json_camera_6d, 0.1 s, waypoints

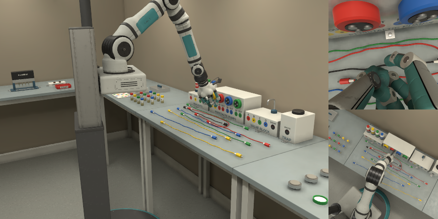R 281 -23 1875, 39 80 46, -47 60 -64, 20, tips 0 30 94, 15 -5 147, -4 -10 127, 7 -12 110, -16 -5 147. Base. Camera 578, -3 -96 -27
{"arm": {"position": [0.281, -0.023, 1.875], "rotation": [0.789, -0.038, -0.613, -0.472, 0.602, -0.644], "gripper": 0.020, "thumb": [0.000, 0.030, 0.094], "index": [0.015, -0.005, 0.147], "middle": [-0.004, -0.010, 0.127], "ring": [0.007, -0.012, 0.110], "little": [-0.016, -0.005, 0.147]}, "base": [0.000, 0.000, 0.000]}

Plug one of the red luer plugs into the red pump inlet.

{"arm": {"position": [0.280, -0.017, 1.860], "rotation": [0.843, -0.032, -0.536, -0.425, 0.572, -0.702], "gripper": 0.032, "thumb": [0.000, 0.028, 0.100], "index": [0.016, -0.005, 0.146], "middle": [-0.013, -0.018, 0.111], "ring": [0.012, -0.017, 0.093], "little": [-0.016, -0.005, 0.147]}, "base": [0.000, -0.001, 0.000]}
